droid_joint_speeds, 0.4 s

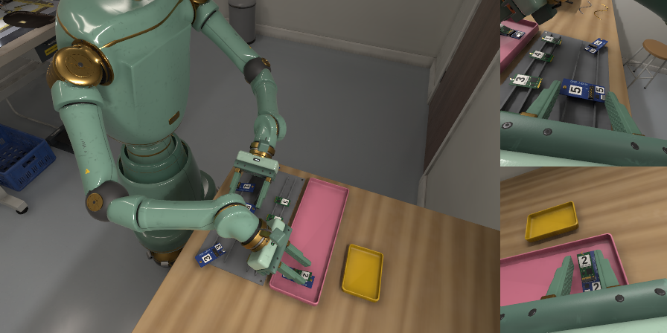R joints 58 37 -36 78 51 -57 -144, 745 -328 36, 80 7 -60, 7 -100 -3, 33. L joints 68 0 -69 70 -108 45 -51, 541 -209 29, 8 -88 -47, -100 -9 0, 69. Torso joints 220. Camera 785 -662 732, -30 60 -74, 89 45 0

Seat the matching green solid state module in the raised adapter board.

[0.04, -0.04, -0.01, 0.51, 0.17, -0.82, 0.54, 0.70, 0.19, 0.21, 0.13, 0.04, 0.22, 0.25, -0.20, 0.48, -0.001]
